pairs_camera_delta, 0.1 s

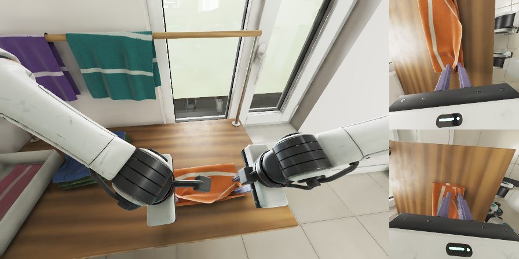R 134 170 450, -11 49 86, 10 87 -48, 22. L -64 189 430, 3 48 88, 13 87 -48, 22. Base. Head 0 42. Camera 466, 0 -74 -67

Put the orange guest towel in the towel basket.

R: position x=+0 y=+3 z=-4 rotation rx=-1.3 ry=+0.2 rz=-0.2 grip=+9 | L: position x=+1 y=+3 z=-5 rotation rx=-1.2 ry=+0.5 rz=-0.2 grip=+6 | base forward=+0 left=+0 turn_left=+0.0 | head pan=-0.1 tilt=-0.1
